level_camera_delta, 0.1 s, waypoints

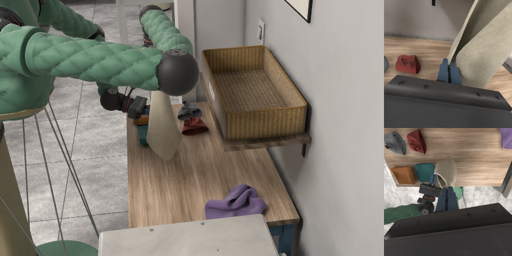R -148 720 1582, 3 100 1, 34 0 -94, 3. L -156 931 1648, 95 26 -17, -18 0 -98, 4. Base. Camera 1871, -2 52 86, 100 3 0

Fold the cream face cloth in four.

R500500500500500500497 L500498500499500499502 B500500500
